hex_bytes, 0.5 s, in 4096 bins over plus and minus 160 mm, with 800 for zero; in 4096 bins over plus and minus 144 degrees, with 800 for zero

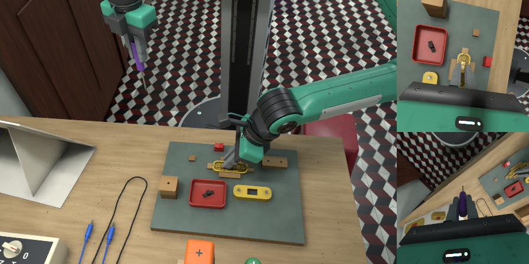R -157 437 604, 0 100 1, 83 0 -55, 16. L 46 648 447, -45 89 5, 13 0 99, 9. Camera 700, -3 77 64, 100 4 0

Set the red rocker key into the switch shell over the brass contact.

800800800800800800FF57DA8078047FD83E7FEFF1
